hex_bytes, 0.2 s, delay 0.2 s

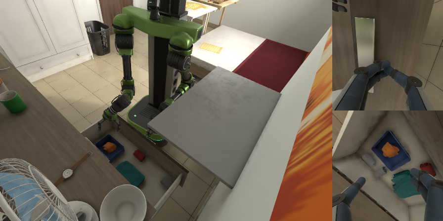R -328 916 664, -19 95 -23, 94 24 24, 98, tips 0 -58 145, 12 57 147, -12 57 147. L -59 1027 707, -58 42 -70, 27 91 32, 0, tips 0 0 143, 12 -3 145, -12 -3 145. Base. Camera 1487, 5 73 68, 100 -7 0

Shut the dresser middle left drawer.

8CB8A26C08577FA7463A38008008008008008008008008007FF82887280A8037F9FFB800800800800800800800800800800800800
